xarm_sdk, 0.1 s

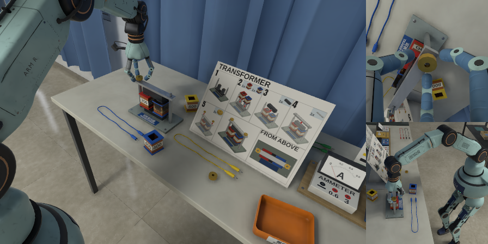R 631 62 968, 0 0 -100, 96 -30 0, 43, tips 0 -29 146, 26 15 146, -26 15 146. Base. Camera -102 -390 1423, 73 24 -63, 36 -93 5
arm.set_servo_cartesian([631.4, 61.8, 967.6, -180.0, -0.3, 72.8])
arm.set_gripper_position(256)
arm.move_thumb(0.0, -29.1, 145.9)
arm.move_index(25.6, 14.8, 146.3)
arm.move_middle(-25.6, 14.7, 146.1)
base.move(0.0, 0.0, 0.0)

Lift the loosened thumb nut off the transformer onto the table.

arm.set_servo_cartesian([631.5, 61.8, 967.7, -180.0, -0.3, 43.3])
arm.set_gripper_position(257)
arm.move_thumb(0.0, -29.1, 146.9)
arm.move_index(25.9, 15.0, 146.3)
arm.move_middle(-25.7, 14.8, 146.1)
base.move(0.1, 0.0, 0.0)
